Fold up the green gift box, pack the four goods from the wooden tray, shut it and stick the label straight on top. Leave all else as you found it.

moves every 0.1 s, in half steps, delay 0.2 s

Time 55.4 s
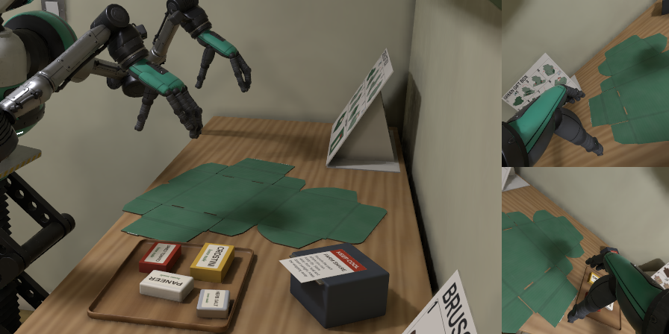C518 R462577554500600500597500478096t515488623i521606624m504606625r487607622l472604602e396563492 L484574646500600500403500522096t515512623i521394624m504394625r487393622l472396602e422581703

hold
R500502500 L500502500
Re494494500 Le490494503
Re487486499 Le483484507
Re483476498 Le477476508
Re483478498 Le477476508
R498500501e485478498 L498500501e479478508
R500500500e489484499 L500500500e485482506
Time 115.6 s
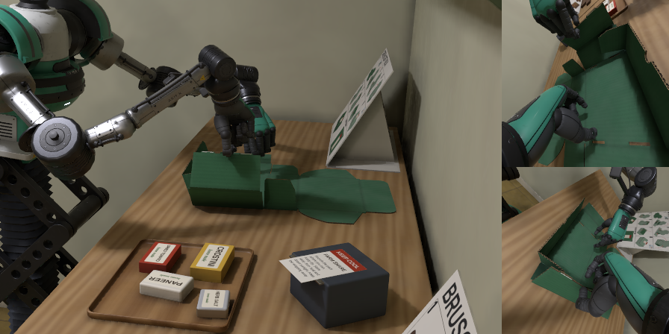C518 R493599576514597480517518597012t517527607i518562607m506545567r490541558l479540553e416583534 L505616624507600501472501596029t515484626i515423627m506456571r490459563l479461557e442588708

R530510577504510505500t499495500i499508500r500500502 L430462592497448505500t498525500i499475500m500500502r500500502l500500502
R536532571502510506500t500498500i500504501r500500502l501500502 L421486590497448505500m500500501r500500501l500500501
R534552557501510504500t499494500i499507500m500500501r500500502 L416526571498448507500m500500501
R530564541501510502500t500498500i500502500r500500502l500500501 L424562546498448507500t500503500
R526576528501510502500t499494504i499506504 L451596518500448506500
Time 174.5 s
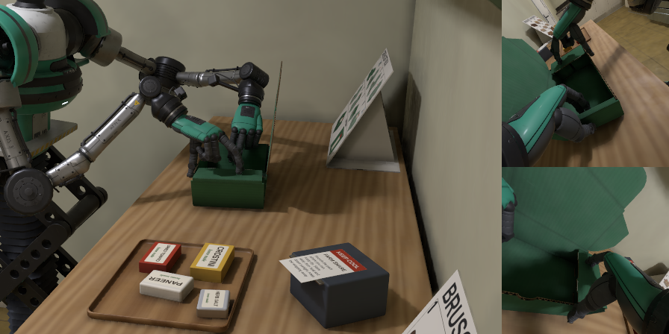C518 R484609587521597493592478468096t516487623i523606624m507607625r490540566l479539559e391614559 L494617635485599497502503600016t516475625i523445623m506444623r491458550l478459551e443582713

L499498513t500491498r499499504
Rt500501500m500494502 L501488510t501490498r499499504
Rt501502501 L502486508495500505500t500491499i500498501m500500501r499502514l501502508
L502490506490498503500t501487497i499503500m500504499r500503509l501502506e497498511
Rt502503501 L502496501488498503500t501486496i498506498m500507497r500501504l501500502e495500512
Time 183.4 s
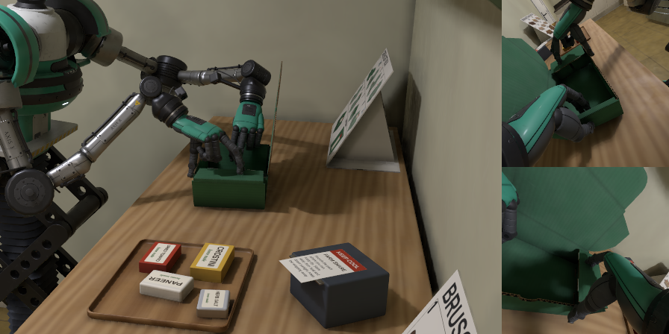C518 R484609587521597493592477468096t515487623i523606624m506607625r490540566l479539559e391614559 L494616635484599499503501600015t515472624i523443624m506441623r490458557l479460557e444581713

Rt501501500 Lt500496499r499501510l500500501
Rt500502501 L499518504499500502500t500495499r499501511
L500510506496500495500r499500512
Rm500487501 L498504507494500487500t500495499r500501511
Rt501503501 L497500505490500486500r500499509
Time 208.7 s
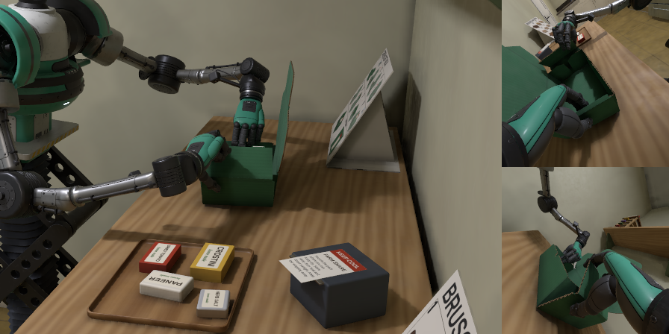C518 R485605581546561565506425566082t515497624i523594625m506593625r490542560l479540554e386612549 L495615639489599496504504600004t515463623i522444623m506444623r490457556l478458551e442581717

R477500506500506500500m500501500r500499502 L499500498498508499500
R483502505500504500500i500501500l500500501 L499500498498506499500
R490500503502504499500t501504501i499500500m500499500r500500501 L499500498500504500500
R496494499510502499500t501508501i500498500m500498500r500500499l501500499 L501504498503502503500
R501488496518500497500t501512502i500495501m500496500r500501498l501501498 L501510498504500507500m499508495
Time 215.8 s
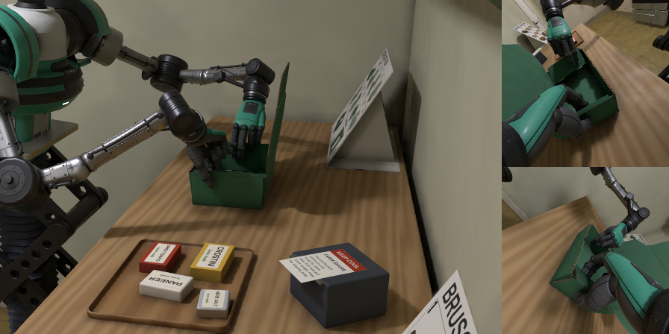C518 R482612585531595507514488598039t515521624i523577625m506573624r490541563l478540557e395602536 L496615638487599500513502599004t514464623i523445624m505445623r490456555l478458551e445580712

R510514491500500508500 Lt501480492i499507497
R507518494502500506500
R503522497501500504500
R504522499t500503500i500495499m500496500
R501520498
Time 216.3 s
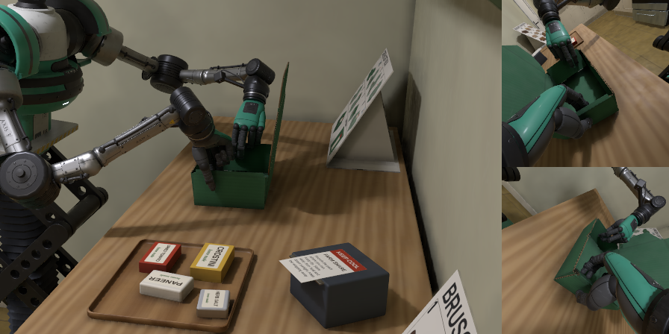C518 R484615583524597500514497599033t516525623i524574625m506572625r490541563l478540557e399600537 L496615638487599500513502599004t514463623i523444624m505444623r490456555l478458551e445580712

R501514498
hold
hold
hold
hold
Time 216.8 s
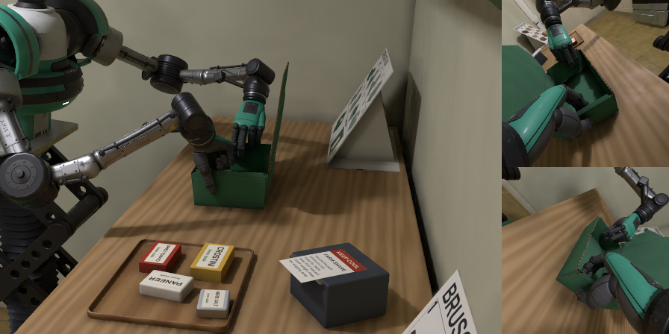C518 R484617583523597500514496599028t516528623i524571625m506570625r490541562l478540557e399600537 L496615638487599500513502599004t514463623i523444624m505444623r490456555l478458551e445580712

hold
hold
hold
hold
hold
hold
hold
hold
hold
hold
hold
hold
hold
hold
hold
hold
hold
Lt500481493
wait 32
Lt499481492i499508496
hold
hold
hold
hold
hold
hold
hold
hold
hold
hold
hold
hold
hold
hold
hold
hold
hold
hold
hold
hold
R503508495501500504500 L501518504
R507504490508500514500r500500499l501500499 L506516498500494508500t499482493m501507497
R512496484516498527500 L511516495500490506500t499483494i498507497m501506497
R516492481521498538500 L511516495500490506500
R513488486522498544500 Lt499484494i499506498m499504498
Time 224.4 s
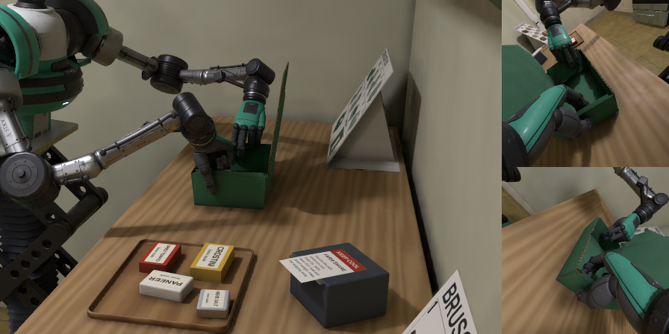C518 R484617583520598502514495599028t516528623i524572625m506570625r490541562l479540556e400600537 L496615638487599500513502599004t514464623i523445623m506445623r490456555l478458551e445580712

R510492491520498542500t500502500i500496500m500495499 L505516503i500505498
R509500495516498537500
R508506498510500522500m500494499 L505516505501498504500t499485494
R505510496t500502500i500497500m500494499
R503516497
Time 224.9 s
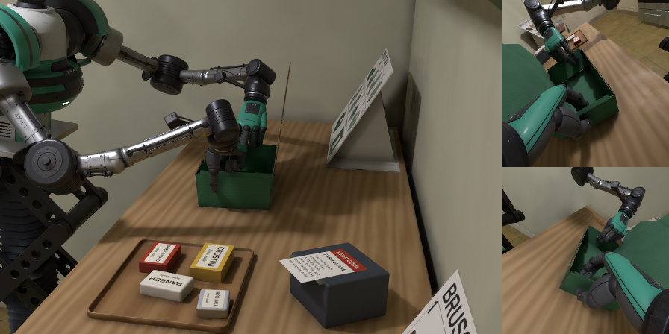C518 R485614581488598518515484598025t516529623i524569625m506570625r490541561l479539556e412594541 L496615636486599499509502600004t514464623i523444623m506444623r490456555l478458551e445581711

R503520497t500502500
R503526497495500504500t500503500i499498500m500494499
R503532497490500507500
R503534497486502508500t500504499i500497499m500494498
R503536497484502509500t500505498i500496499m500494498
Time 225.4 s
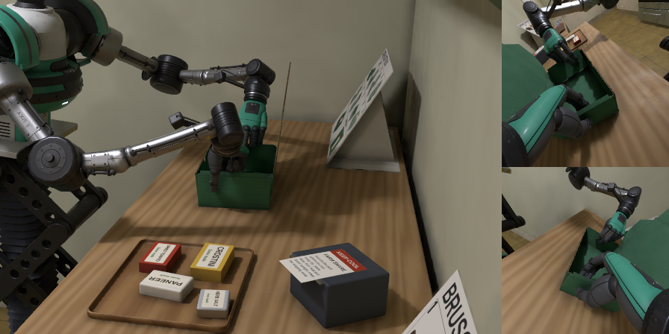C518 R485614581485597520515483597022t516530623i524567625m506568626r490541559l479539556e413593542 L496615636486599499509502600004t514464623i523444623m506444623r490456555l478458551e445581711

R503538497482502509500t500507498m500494498l500501499
R503540497482502511500t500507498i499497499m500494498r499500503
R504542499483502513500t500508498i500497499m500494498r499500503
R504542499487502512500t500509498i500497500m499494499l500500499 Lt500486495m500505497
R504542499494502510500t500510497r500499504
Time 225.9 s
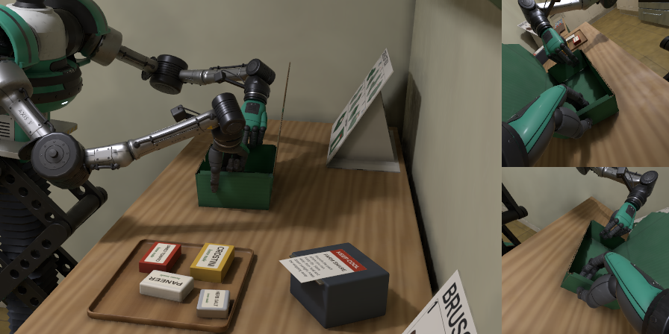C518 R485616582485599505515497599017t516532623i523563624m506564624r490542556l479540555e414592542 L496615637486599499509502600004t514464623i523444623m506444623r490456555l478458551e445580711

R503540497505502509500t500512497i499497500m500496499r500500504l500501499
R503538497513502509500t501514496i499497499m500496499r500500504l501501499
R503538497515502508500t501516496i499497499m500496499r499500503l501501499
R501538498513502509500t501514496m500497499l500501498
Rt500513496i500501500m500499499r499500502
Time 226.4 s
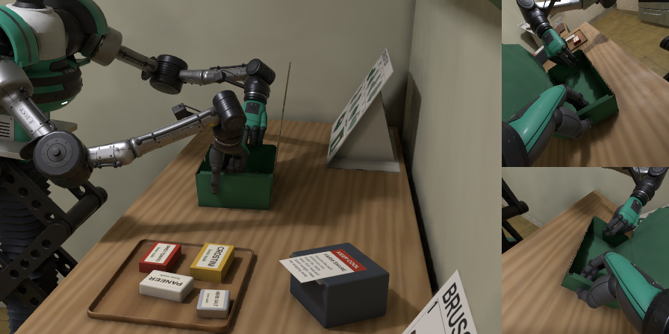C518 R485617582485599500515502599014t516531623i523559624m506559623r490543554l478541553e415592542 L496615637486599499509502600005t514464623i523444623m506444623r490456555l478458551e445581711

Rt500511497i501502501m500501500 Lt500485495i499507498m500506498
Rt500508498
R500526494504504505500t500503500i500499500m500499500r500500501
R499512490503504497500t500501500i499498499l500500501
R497500490507502488500i499498499
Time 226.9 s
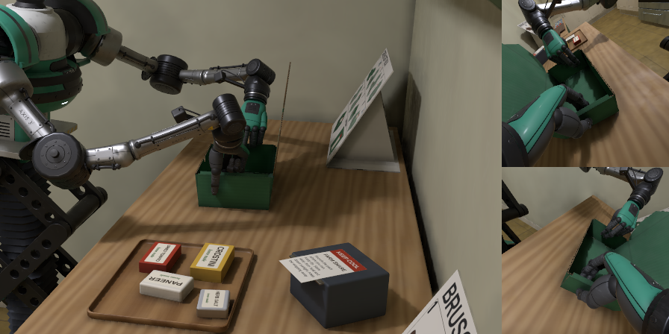C518 R485617582486599505514497599016t516528624i523559624m506559623r490543554l478542551e414592542 L496615637486599499509502600004t514464623i523444624m507444623r490456555l478458551e445581711

R495492491509502481500
R496490493508502485500
R499494498t500502500 L504516505
Ri500497499m500497499
R504502499502500499500t500501500 Lt501484494m499506497
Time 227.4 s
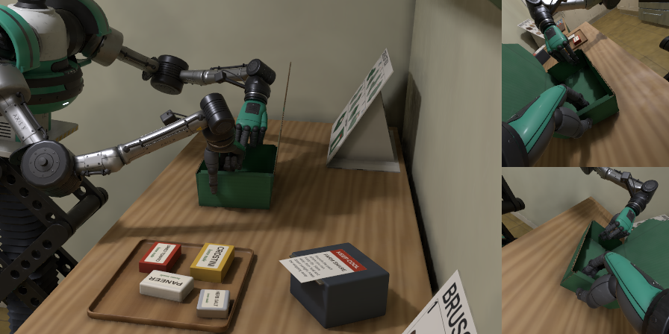C518 R485616581496600507514493599016t516529624i522559624m506560624r490543555l477542552e409595539 L497615636486599499509502600004t514464624i523445624m507444623r490456555l478458551e445581711

Rm500496498
Ri500496499
R502502499499500498500t499504500i501505501m500502501r500497511l502497507
R500502500498500494500i501506502
R500504500500500494500t499501500l501498506
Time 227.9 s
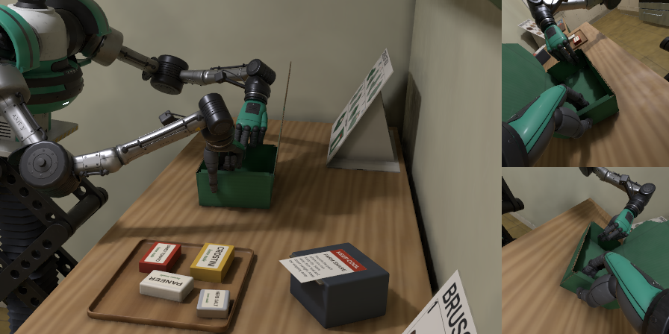C518 R485615581498600509514491599013t516531624i523558624m507559624r490543555l477542552e409595539 L497615636486599499509502600004t515464623i523445624m507444623r490456555l478458551e445581711

Rt501508498i500497500m499494498r500500502l500500501
Rt502518494i499490497m499488495r500501498l500500498
Rt503526490i498486495m499485493r500500497l501500497
Rt503525489i498490496r500500497l501501497
R502500501500500500500t503525490i499491497m499487494r500500497l501501497
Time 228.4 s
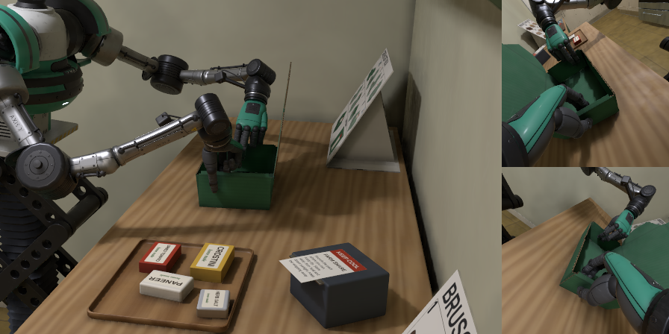C518 R485615581501600509514491599012t515533624i523560625m506561625r490541564l478539559e407596539 L497615636486599499509502600004t515464623i523445624m507444623r490456555l478458551e445581711

Ri499491497
Rm500487494r500501497l500500498
Rl500500498
hold
Rr500501498l500501498
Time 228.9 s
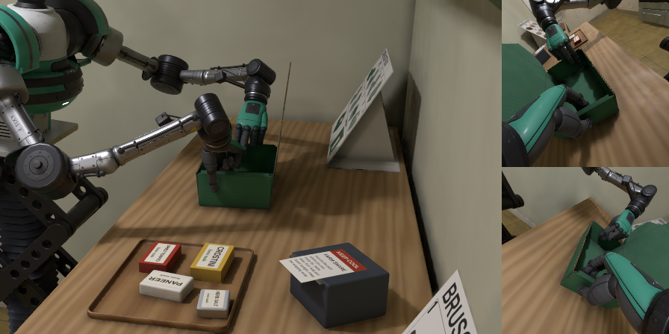C518 R484615581501600508514492599007t515536623i523558624m506559624r490541560l479540554e407596539 L497615636486599499509502600004t515464624i523445624m507445623r490456555l478458551e445581711

hold
hold
Rt501512496i499495499m499493497 L506514500501494504500
R507498502502500501500t499500500i500499500m500499500r500500501l500499501 L510514497501492504500e502498499
R522496496507496510500t500499500i500501500m500501500
R536496488514494521500t500500501i500501501m499500501r500498509l501498507
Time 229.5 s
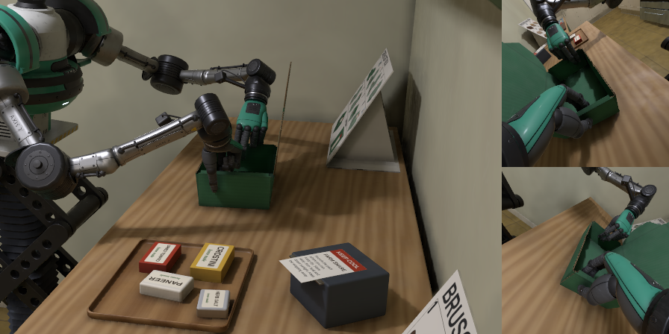C518 R484615581501600509514491599008t516536623i523558625m507559625r490542557l478541552e407596539 L497615636486599499507502600004t514464624i523445624m507445623r490456555l478458551e445581711

R532500487517494524500t500502500m499499500l501499507
R517504493515496523500t500507498i500497499m499495498r500499506 L501514502
R505506496508498514500t501514496i499493498m499491496r500500499l500501499
R504510499502500508500t502521492i499491496m499488494r500500497
R503516497m499490495r500500497
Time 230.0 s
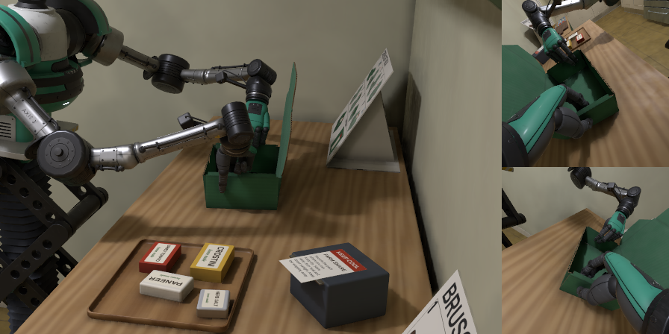C518 R489614580485597519512483598012t515533625i524559625m506561626r490540564l479539559e416590543 L498615636486599499506502600004t515464623i523445624m507445623r490456555l478458551e445580711

R501520498t502521492m500491496r500500497l501501498
R501526498495502504500i499494498r500501498l501501498
R502530499489504505500r500501498l501501498
R502534499485504506500r500501498l500500498
R502536501486504508500
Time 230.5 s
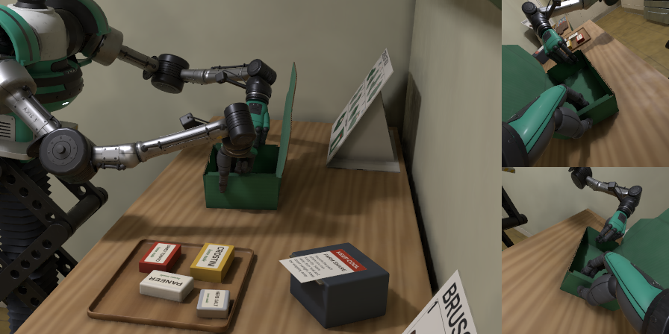C518 R489615580485597517511485598007t516534624i524556624m507557624r490544560l479541555e417590543 L498615636486599498506502600004t514464623i523445624m507445623r490456555l478458551e446580711

R502538501484502509500r500499499l500500498 L501514502
R502540501482504509500
R502542501482504509500
R502544501486504510500t501515495i499497499m499496498r500499500l500501499
R502544501496502507500t500505499i499500500m500499500r500500501l500501500
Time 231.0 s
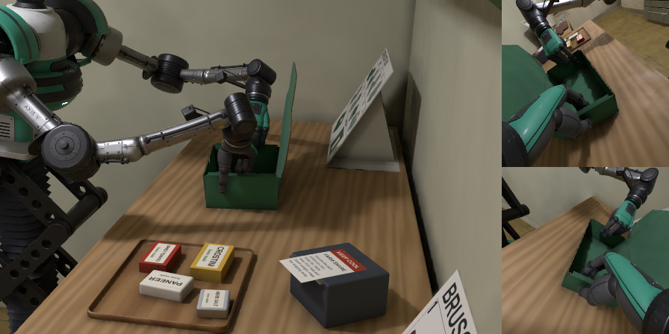C518 R489616580484599502512499599005t516535624i523554623m507555623r490544556l479541552e419588544 L498615636486599498506502600004t514464623i523445624m507445623r490456555l478458551e446580711

R502544499504502507500t500501500i500502501m500501501l500500501
R501542498512504507500t500501500i501503501m501503501r500500502
R499540496515504508500t500502499i501503500m500504500
R498540494t500503499i501503500m500503500r499501503
R498542494505502511500t500505498m500502500 Lt502484495m499506497
